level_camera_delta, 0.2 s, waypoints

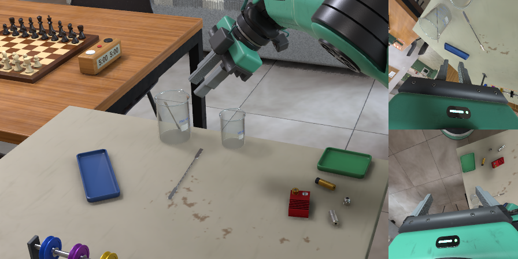R 271 376 1075, 0 100 0, -51 0 -86, 110. L -16 476 1006, -69 72 6, 27 34 -90, 25. Camera 651, -3 49 87, 100 5 0

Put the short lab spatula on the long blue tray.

R500500500 L485520545507486511500
